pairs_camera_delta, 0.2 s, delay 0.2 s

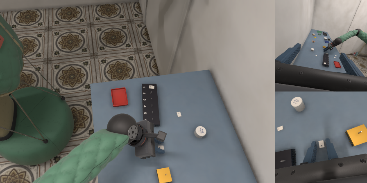R 78 192 782, 58 41 70, 3 85 -52, 26. L 132 -405 804, 11 88 -45, -99 8 -7, 110. Camera 778, 5 -52 -85

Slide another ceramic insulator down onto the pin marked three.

R: position x=+0 y=+0 z=+0 grip=-26 | L: position x=+0 y=+0 z=+0 rotation rx=+0.0 ry=+0.0 rz=+0.0
